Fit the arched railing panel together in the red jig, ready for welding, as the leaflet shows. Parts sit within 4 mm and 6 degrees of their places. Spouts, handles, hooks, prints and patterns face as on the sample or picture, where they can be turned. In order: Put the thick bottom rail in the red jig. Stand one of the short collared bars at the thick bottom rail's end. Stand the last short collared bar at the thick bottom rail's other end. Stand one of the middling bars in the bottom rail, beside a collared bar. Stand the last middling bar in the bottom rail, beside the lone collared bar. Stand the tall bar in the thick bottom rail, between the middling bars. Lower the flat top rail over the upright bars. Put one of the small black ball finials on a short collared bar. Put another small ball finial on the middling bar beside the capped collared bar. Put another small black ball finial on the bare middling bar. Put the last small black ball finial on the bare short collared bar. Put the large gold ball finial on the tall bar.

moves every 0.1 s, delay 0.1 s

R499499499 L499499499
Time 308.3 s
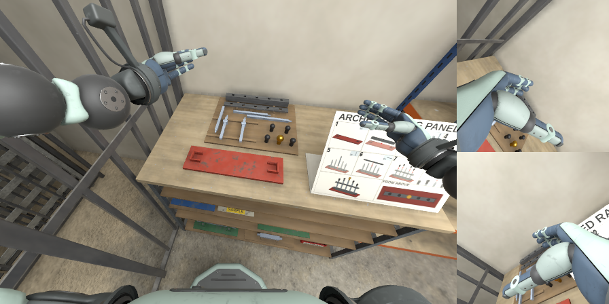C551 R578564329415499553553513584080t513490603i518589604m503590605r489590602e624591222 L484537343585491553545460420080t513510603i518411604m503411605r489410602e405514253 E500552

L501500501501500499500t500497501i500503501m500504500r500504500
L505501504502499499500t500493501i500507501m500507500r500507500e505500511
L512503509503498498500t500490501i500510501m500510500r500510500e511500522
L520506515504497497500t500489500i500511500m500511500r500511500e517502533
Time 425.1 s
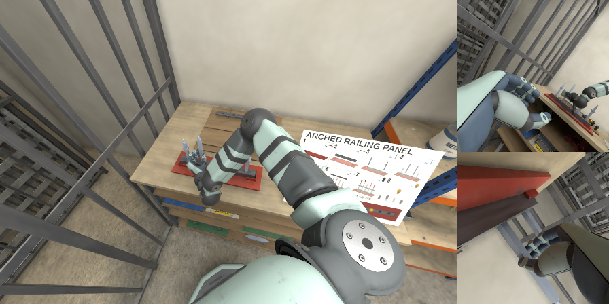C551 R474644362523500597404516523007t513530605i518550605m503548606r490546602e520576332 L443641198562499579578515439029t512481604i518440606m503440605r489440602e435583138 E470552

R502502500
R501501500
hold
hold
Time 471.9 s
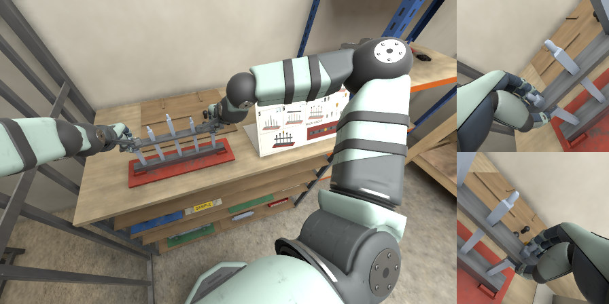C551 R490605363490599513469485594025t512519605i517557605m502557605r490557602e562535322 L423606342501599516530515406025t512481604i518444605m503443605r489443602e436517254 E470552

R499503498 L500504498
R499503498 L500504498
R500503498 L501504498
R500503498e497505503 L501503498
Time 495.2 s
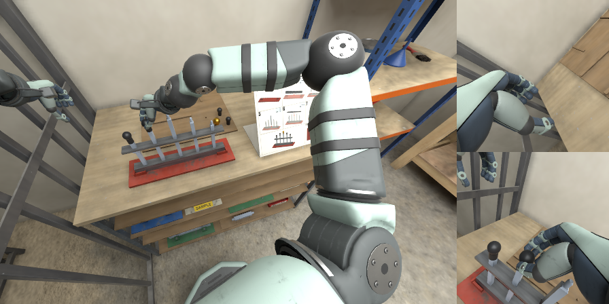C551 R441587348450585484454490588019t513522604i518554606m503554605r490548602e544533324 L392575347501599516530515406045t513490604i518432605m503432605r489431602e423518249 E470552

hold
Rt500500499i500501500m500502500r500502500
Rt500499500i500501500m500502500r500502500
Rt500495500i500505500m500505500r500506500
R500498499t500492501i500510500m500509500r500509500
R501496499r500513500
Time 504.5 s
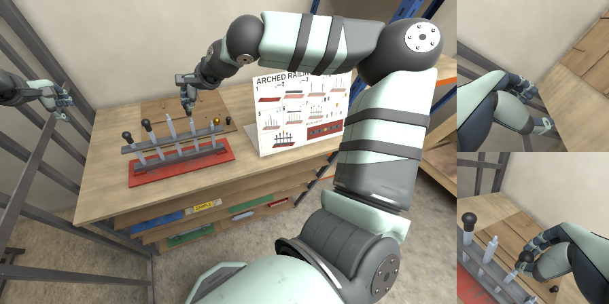C551 R471579357468594489455495589018t513522604i518553606m503553605r490546602e563528317 L392575347501599515530515406045t513490604i518432605m503432605r489431602e423518248 E470552

R501504499
R501504499
R500504499500500501500
R500504499
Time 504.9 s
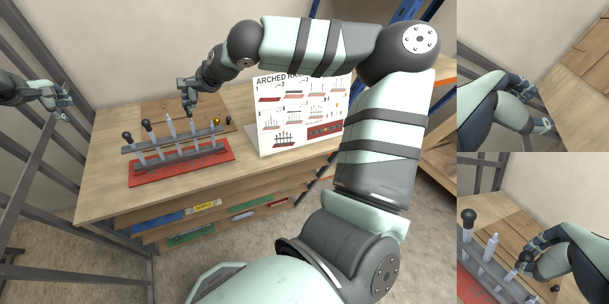C551 R472581357468594489455495589018t513522604i518553606m503553605r490546602e563528318 L392575347501599515530515406045t513490604i518432605m503432605r489431602e423518248 E470552

R501504499
R501504499
R500504499
R500505499
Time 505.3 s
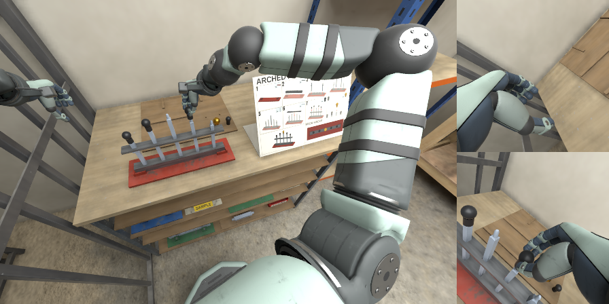C551 R472583357467594489455494589018t513522604i518553606m503553605r490546602e564530319 L392575347501599515530515406045t513490604i518432605m503432605r489431602e423518248 E470552

R500505498
R500504498
R500504499t501516496
R500503499
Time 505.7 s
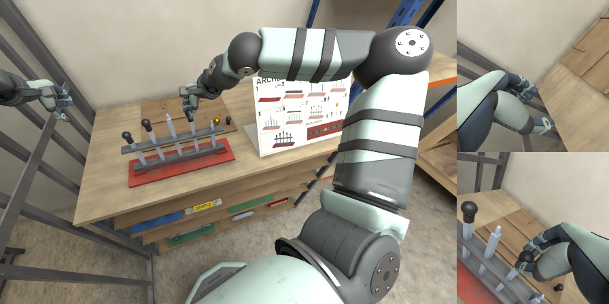C551 R472586357467594489455494589018t513522604i518553606m503553605r490546602e563530319 L392575347501599515530515406045t513490604i518432605m503432605r489431602e423518248 E470552

R501502499
hold
hold
hold
R500500499t501512497i499491497m500496498
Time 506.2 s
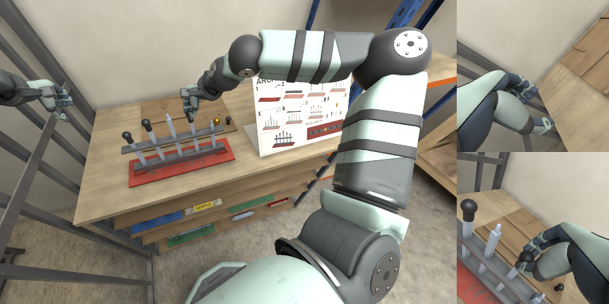C551 R472586358467594489455494589018t512522605i518553606m503553605r490546602e564531320 L392575347501599516530515406045t513490604i518432605m503432605r489431602e423518249 E470552

Rt500504499i500497499m500499499
R500499498t500499500i500501500m500501500
Rr500501500
Rt500499500i500501500m500501500r500502500
Ri500501500m500501500
Rt500497500i500503500m500503500r500504500
R500499499t500494500i500507499m500506500r500509500
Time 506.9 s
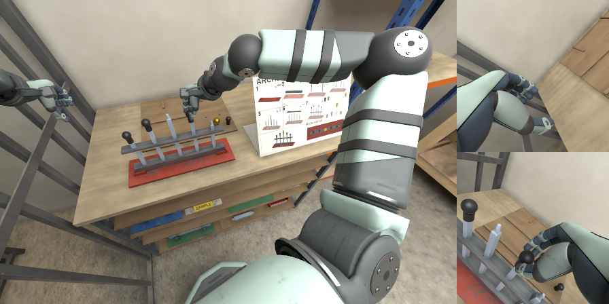C551 R472586357467594489455494589022t512520605i518555606m503555605r490547602e564531319 L392575347501599515530515406045t513490604i518432605m503432605r489431602e423518248 E470552

R500496499t500492500i499510499m500509500r500513500
R501493499t500495500r500510500
R502488499i499504500r500510500
R503485500i500501500
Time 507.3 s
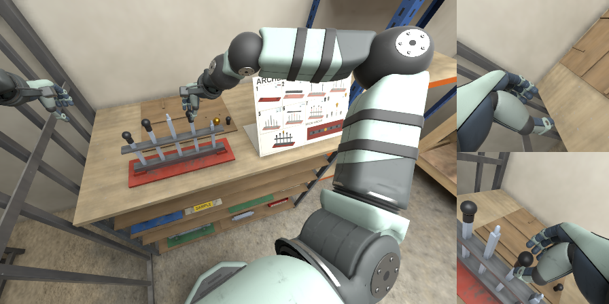C551 R472585358467594489455494589037t512514605i518564605m503563605r490559602e564530319 L392575347501599515530515406045t513490604i518432605m503432605r489431602e423518248 E470552

R507486504500501500500
R512490511500504500500t501501500i500499500
R519499519500507499500
R523508525501510499500
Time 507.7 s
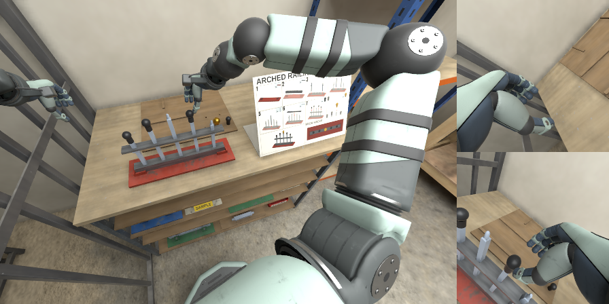C551 R475580361467594490457494590039t512513605i518565605m503564605r490565602e566529318 L392575347501599516530515406045t513490604i518432605m503432605r489431602e423518249 E470552

R525516530501513499500
R525522532501515499500
R523526533502516499500e498514510
R520529532503516499500
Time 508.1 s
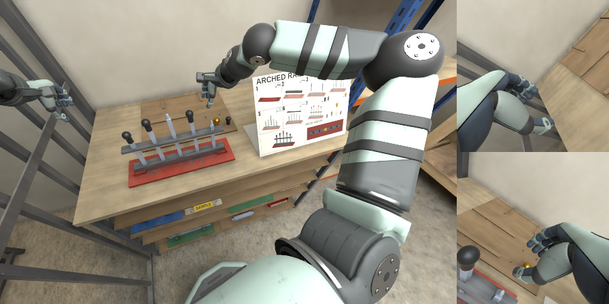C551 R486586374467594497475494597038t513514605i518564605m503564605r490565602e568532319 L392575347501599516530515406045t513490604i518432605m503432605r489431602e423518248 E470552

R517531531504517499500
R515533530504517499500
R515534529504517499500
R516534527504516499500
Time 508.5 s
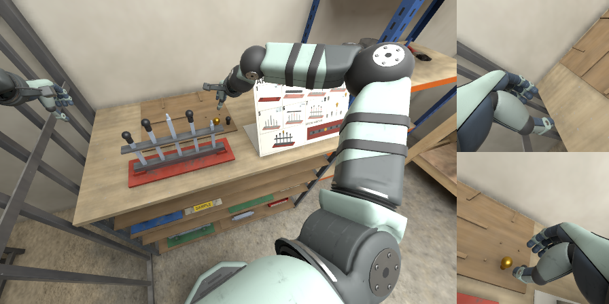C551 R494600389470595510500490599038t513514605i518564605m503564605r490565602e564538324 L392575347500599516530515406045t513490604i518432605m503432605r489431602e423518248 E470552

R516531524504513499500
R514525519503510499500
R512517513502507500500
R508510507502504500500
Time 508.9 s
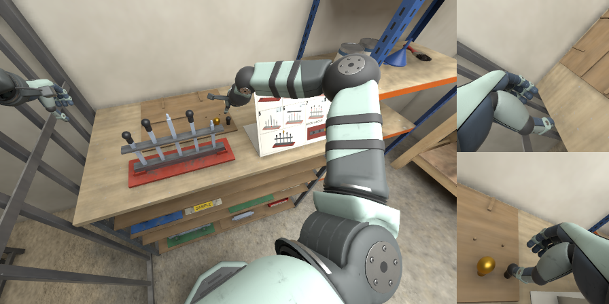C551 R502614400475595520520485597038t513514605i518564605m503564605r490565602e558544328 L392575347501599515530515406045t513490604i518432605m503432605r489431602e423517248 E470552

R504504502
hold
hold
R499503499
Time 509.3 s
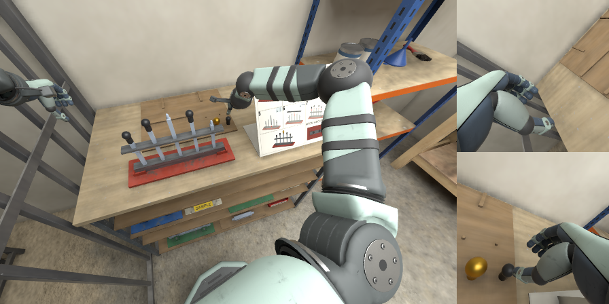C551 R504617403475594523523483596038t513514605i518564605m503564605r490565602e557546329 L392575347500599516530515406045t513490604i518432605m503432605r489431602e423517248 E470552

R499508499
R499513500
R498518501500500501500
R498521500
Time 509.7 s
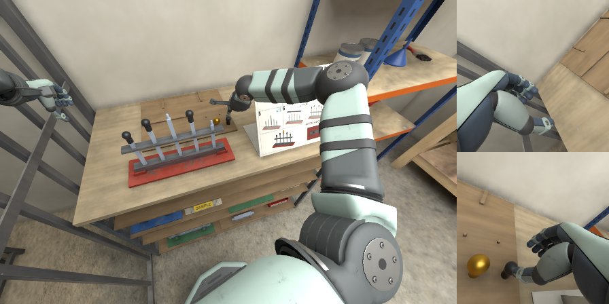C551 R503621403475594523523483596038t513514605i518564605m503564605r490565602e557547330 L392575347501599515530515406045t513490604i518432605m503432605r489431602e423517248 E470552

R498520500
R498516500
R499512500t500502500i500498500m500498500r500498500e496511504
R499506499t500505500i500495500m500495500r500495500
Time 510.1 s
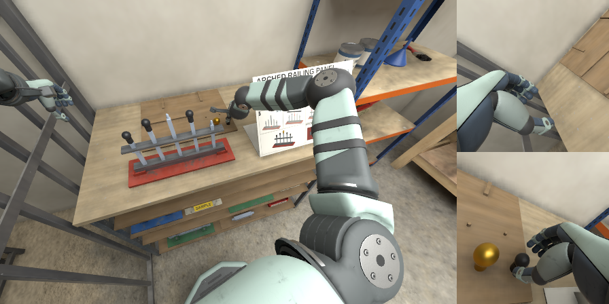C551 R503630404475594522523483596038t513514605i518564605m503564605r490565602e554552332 L392575347501599515530515406045t513490604i518432605m503432605r489431602e423517248 E470552

R500503499t500505500i500494500r500495500
Rt500505500i500494500m500495500r500495500
Rt500505500i500494500m500495500r500495500
Rt500505500i500494500m500495500r500494500
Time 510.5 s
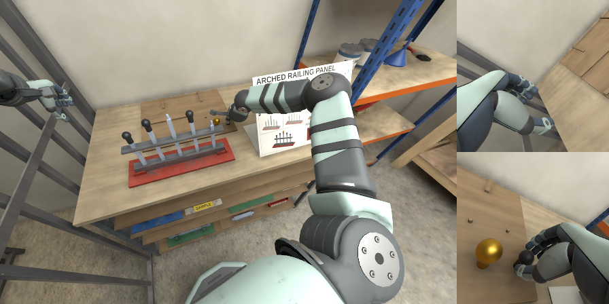C551 R502633404475594523523483596027t513519605i518558606m503560605r490560602e554554332 L392575347500599515530515406045t513490604i518432605m503432605r489431602e423517248 E470552

Rt500505500i500494500m500495500r500494500
Rt499500500i500499500m500495500r500494500
Rm500495500r500494500
Rt500505499i500496499m501499500r500494500
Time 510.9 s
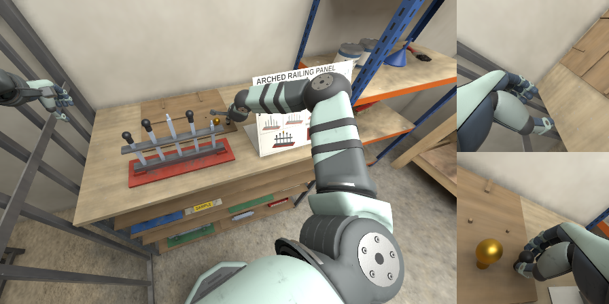C551 R502632404475594523523483596021t513521605i518555606m503554606r490553602e554554332 L392575347501599515530515406045t513490604i518432605m503432605r489431602e423518248 E470552

Rt501511497i500493498m501499499
Rt501515497i500491498
Rm500497499
Rm500496498
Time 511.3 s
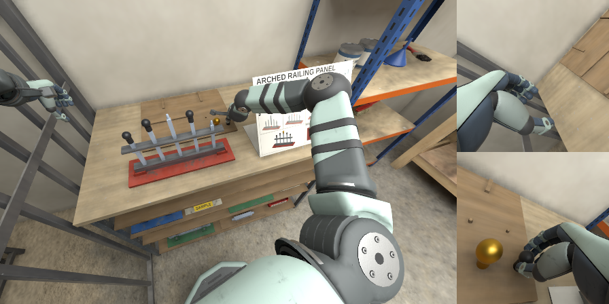C551 R502633404475594523523483596019t513522605i518554606m504554606r490547602e554554332 L392575347501599515530515406045t513490604i518432605m503432605r489431602e423518248 E470552

R500496499
R500492499i499491497
R499486497t502513496
R499481495500499500500
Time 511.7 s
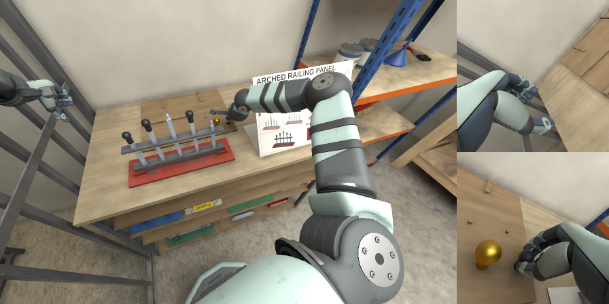C551 R502631404475594523523483596018t512523605i518554606m503554605r490547602e554553332 L392575347501599515530515406045t513490604i518432605m503432605r489431602e423518248 E470552

R497473492499496499500t502514496i499491497
R496467486499494498500t502516496i499490497
R494462480499492498500i499489497
R493459475499490498500
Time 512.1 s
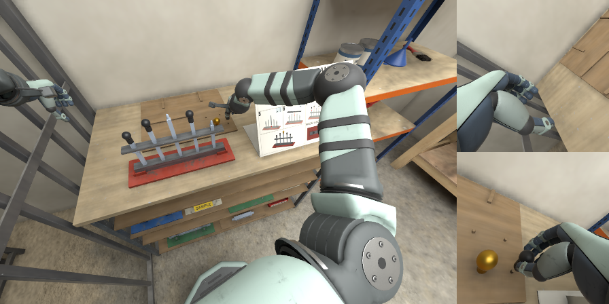C551 R501621401475595520518484597018t513523605i518554606m503554605r490547602e557547329 L392575347501599515530515406045t513490604i518432605m503432605r489431602e423517248 E470552

R492459471499489498500t502516495m500495498
R492460468500488498500e515484487
R491461467500488499500e516487487
R491464465500489500500
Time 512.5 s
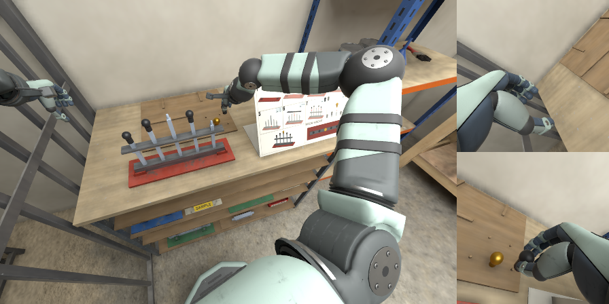C551 R498603389475596515501485599018t513523605i518554606m503554605r490547602e565538323 L392575347501599515530515406045t513490604i518432605m503432605r489431602e423518248 E470552

R489469463501488501500
R487474461501488502500
R487481463500489503500
R487488468500491503500
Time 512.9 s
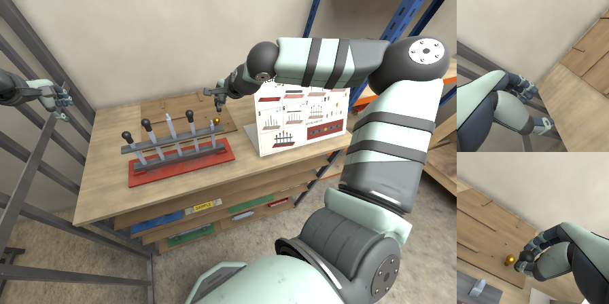C551 R492589373471595511483484597018t513523605i518554606m503554605r490547602e572533318 L392575347501599515530515406045t513490604i518432605m503432605r489431602e423518248 E470552

R489494477499493502500
R492497485499496501500
R496499492
R499499497500499500500
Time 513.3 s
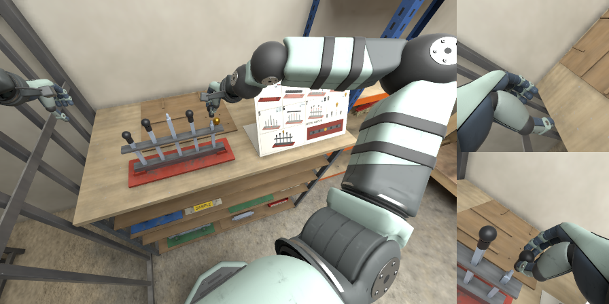C551 R487586362467594507474483595018t513523605i518554606m503554605r490547602e573531316 L392575347501599515530515406045t513490604i518432605m503432605r489431602e423518248 E470552

hold
hold
hold
R500501498500501501500
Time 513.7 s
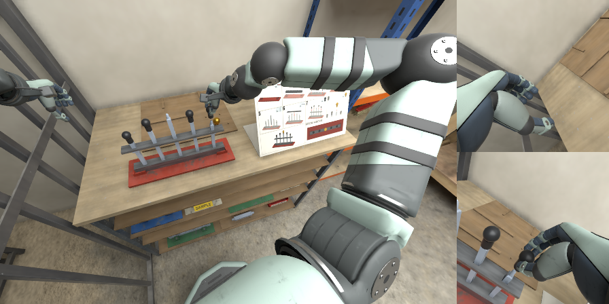C551 R487586362467594507473484595018t513523605i518554606m503554605r490547602e574531316 L392575347501599515530515406045t513490604i518432605m503432605r489431602e423518248 E470552

R500502498
R501503499500501500500
R501503499500502501500
R500504498499502501500
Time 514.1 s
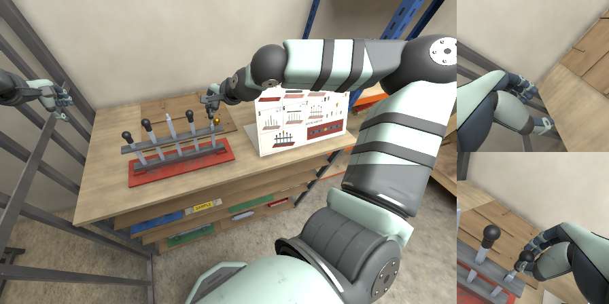C551 R487587362466594507474484595018t513523605i518554606m503554605r490547602e574532316 L392575347501599515530515406045t513490604i518432605m503432605r489431602e423518248 E470552

R500504498
R500504499500501500500
R500504499
R500504498
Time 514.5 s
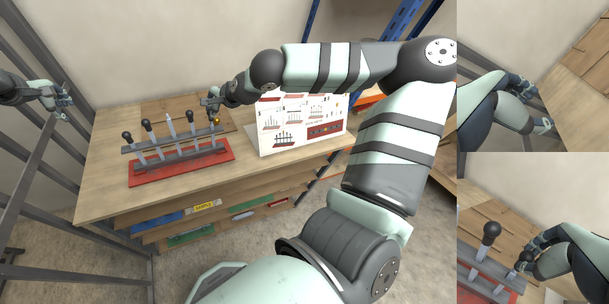C551 R487589362465593507477484596018t513523605i518554606m503554605r490547602e573532316 L392575347501599515530515406045t513490604i518432605m503432605r489431602e423518248 E470552

R500504498
R500504499
R500504499
R500504498
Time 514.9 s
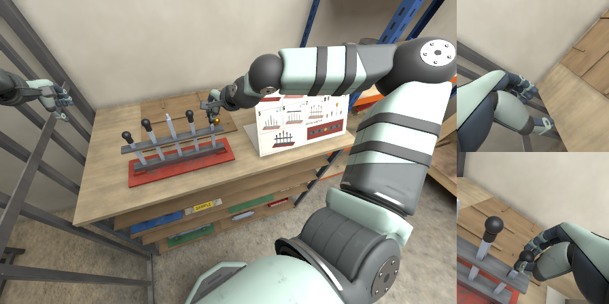C551 R487592362465593507477484596018t513523605i518554606m503554605r490547602e573533317 L392575347501599515530515406045t513490604i518432605m503432605r489431602e423518248 E470552

R500504498
R500503498
R501502499
R501501499
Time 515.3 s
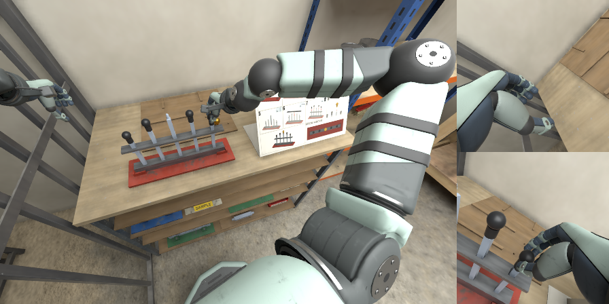C551 R487594362465593507477484596018t513523605i518554606m503554605r490547602e573534318 L392575347501599515530515406045t513490604i518432605m503432605r489431602e423518248 E470552

hold
hold
Rt502511497i499491497m500497499
R500500499t500504499i500497499m500499500
R500499498t500499500i500501500m500501500
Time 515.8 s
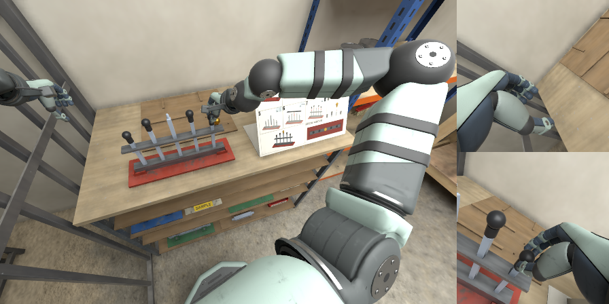C551 R488594362465593507477484596018t513523605i518554606m503554605r490547602e573534318 L392575347501599516530515406045t513490604i518432605m503432605r489431602e423518249 E470552

Rr500501500
Ri500501500m500501500r500502500
Rt500499500i500501500m500501500
Rt500497500i500503500m500503500r500504500
R500499499t500493500i500508499m500507500r500508500
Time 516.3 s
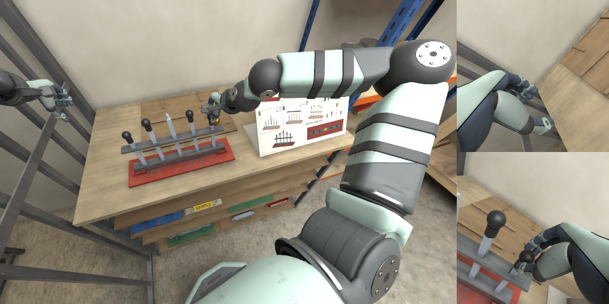C551 R488594362465593507477484596022t513521605i518556606m503555605r490548602e573534318 L392575347501599515530515406045t513490604i518432605m503432605r489431602e423518248 E470552

R500496499t500492500i500509499m500509500r500511500
R501493499t500495500r500514500
R502488498i500503500
R503484499t500501500i500499500m501500500r500505500
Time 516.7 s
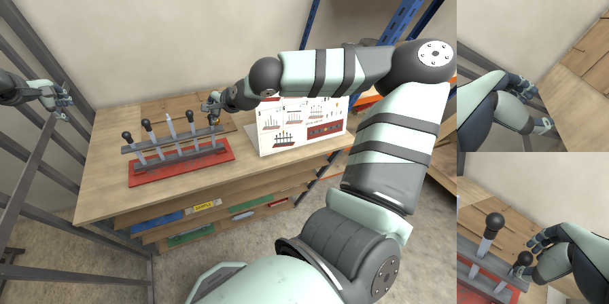C551 R488593362465593507477484596037t513514605i518565605m503564605r490559602e573533317 L392575347501599515530515406045t513490604i518432605m503432605r489431602e423518248 E470552

R508482503498501500500t500498500i500502500m501502500r500504500
R513484509496503499500t500497500m500503500r500504500
R516491519494505498500i500503500
R517500526493506498500e497505506
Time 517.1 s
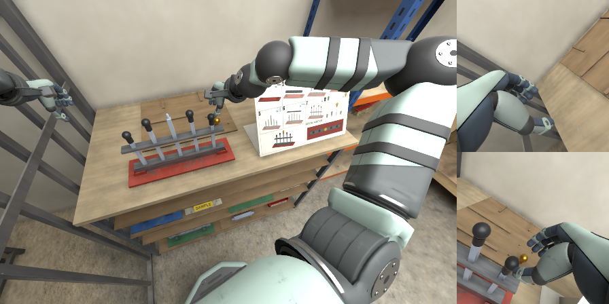C551 R491586364466594505479487597041t513513605i518566605m504566605r490567603e576532315 L392575347501599516530515406045t513490604i518432605m503432605r489431602e423518249 E470552

R514513532493507498500m500501500
R509523535495508498500
R502530533498508499500
R495534531500508500500
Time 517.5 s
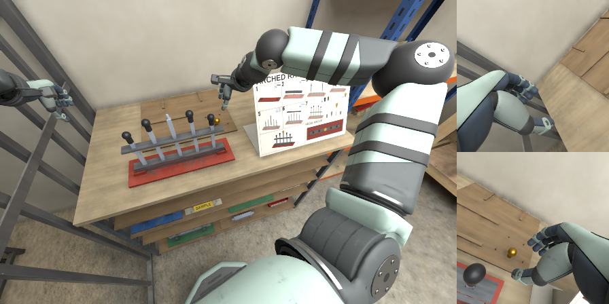C551 R497591378469595498489498599044t513511605i518568605m503568605r490568602e572535319 L392575347500599515530515406045t513490604i518432605m503432605r489431602e423518248 E470552

R491536529501507501500
R489536528502506501500
R489532525503505501500
R490527520503504502500
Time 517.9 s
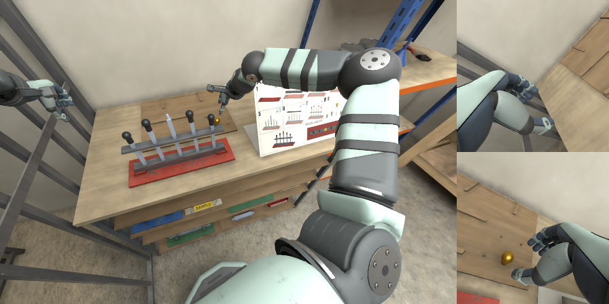C551 R495607392469595502500498600044t513511605i518568605m503568605r490568602e562541326 L392575347500599516530515406045t513490604i518432605m503432605r489431602e423518248 E470552

R493519513502503502500
R495511508501502501500
R498504503
hold
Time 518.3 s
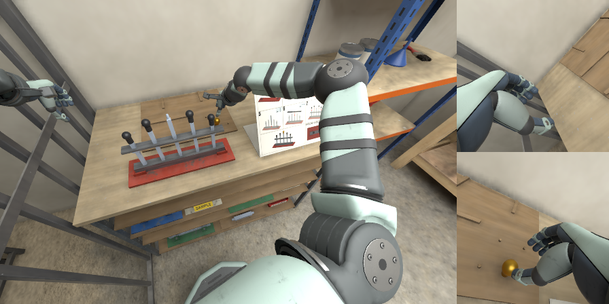C551 R491617399467594506504495600044t513511605i518568605m503568605r490568602e555546329 L392575347500599515530515406045t513490604i518432605m503432605r489431602e423517248 E470552

hold
hold
R499503499
R498507499
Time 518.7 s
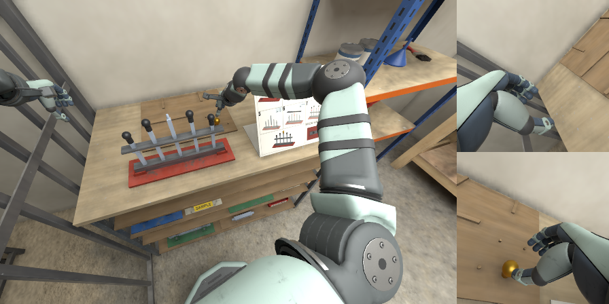C551 R491617400467594506504495600044t513511605i518568605m503568605r490568602e555546330 L392575347501599516530515406045t513490604i518432605m503432605r489431602e423517248 E470552

R498513499501501500500
R498517499
R497520499
R497520500
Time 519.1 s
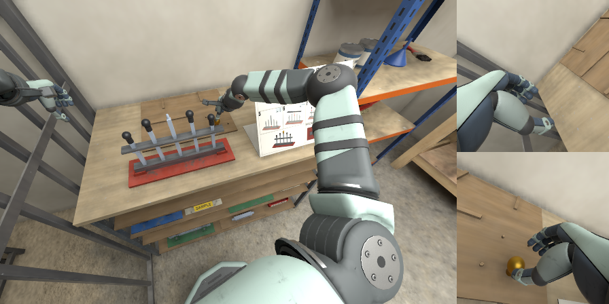C551 R490624400467594507505494600044t513511605i518568605m503568605r490568602e553549331 L392575347501599515530515406045t513490604i518432605m503432605r489431602e423518248 E470552

R498517499
R499512499t500502500i500498500m500498500r500498500
R499506499t500505500i500495500m500495500r500495500
R500503499m500495500r500495500
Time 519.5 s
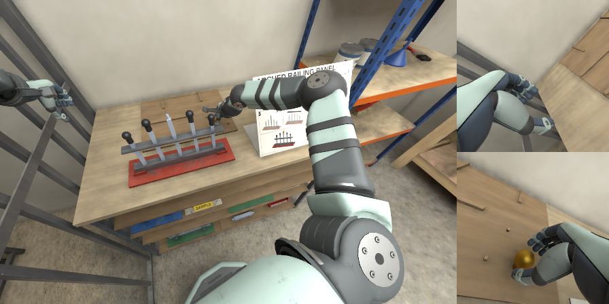C551 R489631400467594507505494600042t513512605i518567605m503567605r490568602e551553332 L392575347501599515530515406045t513490604i518432605m503432605r489431602e423517248 E470552

Rt500505500i500495500m500495500r500495500
Rt500505500i500495500m500495500r500494500
Rt500505500i500495500m500495500r500494500
Rt500499500i500495500m500495500r500494500
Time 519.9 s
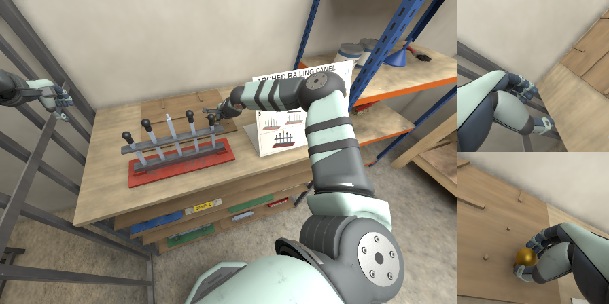C551 R489632400467594507505494600031t513517605i518561605m503561605r490561603e551553333 L392575347501599516530515406045t513490604i518432605m503432605r489431602e423517248 E470552

Ri500495500m500495500r500494500
Ri499500500m500495500r500494500
Rt500507499i500498500m500500499
Rt501514497i500497499m500500499
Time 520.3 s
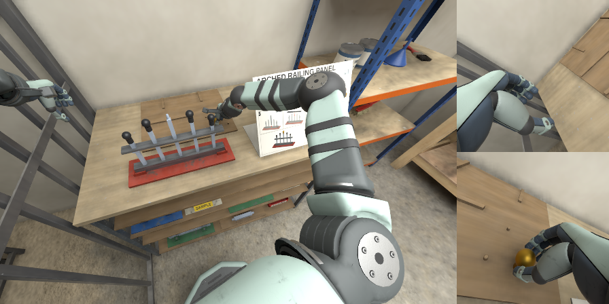C551 R489632400467594507505494600029t513515605i518558606m503556606r490553603e551553332 L392575347501599515530515406045t513490604i518432605m503432605r489431602e423517248 E470552

Rt501517496i500493498m500499499
Rt501514497m500497499
Rt500510498m500495499
R500496498e500503501
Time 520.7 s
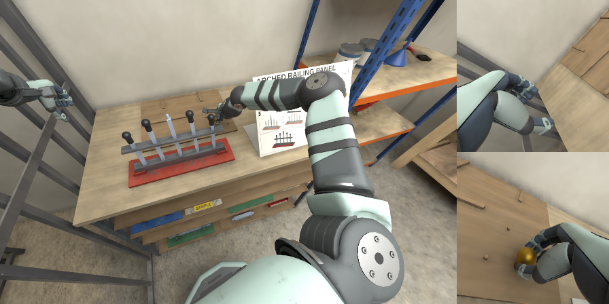C551 R489632400467594507505494600026t513520604i518558606m503558605r490552603e551553333 L392575347501599515530515406045t513490604i518432605m503432605r489431602e423517248 E470552

R499492498
R499486498t501510498
R498480497500499499500
R495473494499497498500
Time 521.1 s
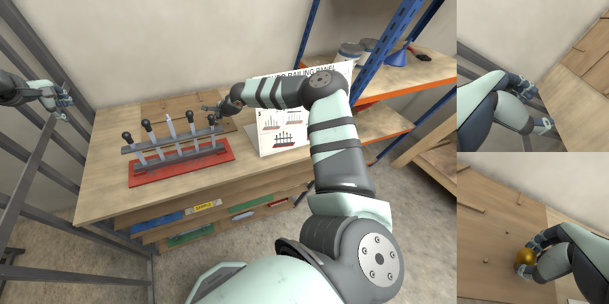C551 R489628400467594507505494600026t513519604i518558605m503558606r490552603e552553332 L392575347501599515530515406045t513490604i518432605m503432605r489431602e423517248 E470552

R490467491497496496500t501512497i499491498
R485463488497494494500t501514497m501495498
R481460485497491493500t502515497i499490498
R479459481496490494500
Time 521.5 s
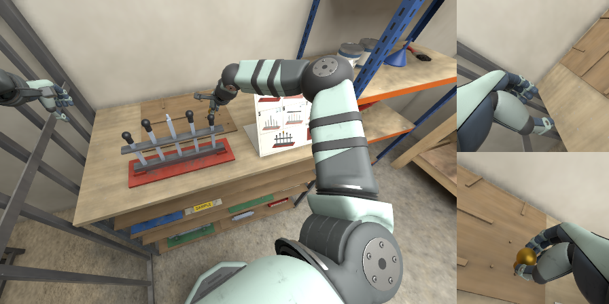C551 R484614396474596501497498600026t513519604i517558605m503557605r490552602e549545330 L392575347500599515530515406045t513490604i518432605m503432605r489431602e423517248 E470552

R478458479497490494500
R479459477498490495500
R479461476498490497500
R480463473499490498500
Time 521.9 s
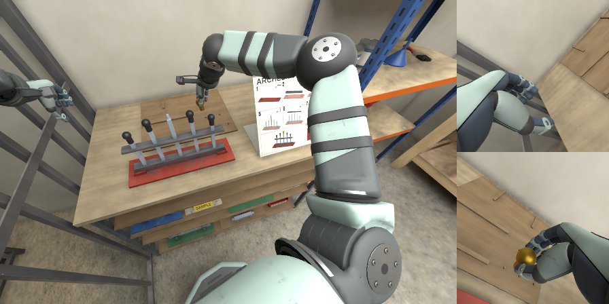C551 R475596387482598493481503598026t513519605i517558606m503557605r490552602e542534324 L392575347501599515530515406045t513490604i518432605m503432605r489431602e423517248 E470552

R480464471500489500500e494487490
R481467468500490502500
R482470465500490504500
R483473462501490506500
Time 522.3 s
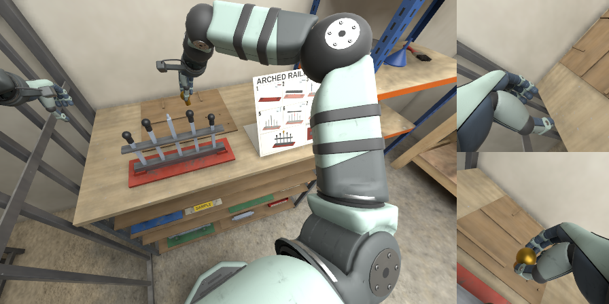C551 R466581374482598490466503594026t513519605i517558606m503557605r490552602e540527319 L392575347501599515530515406045t513490604i518432605m503432605r489431602e423517248 E470552

R485477460502491507500
R488482463502493507500
R490487468501494508500
R493492476501496506500
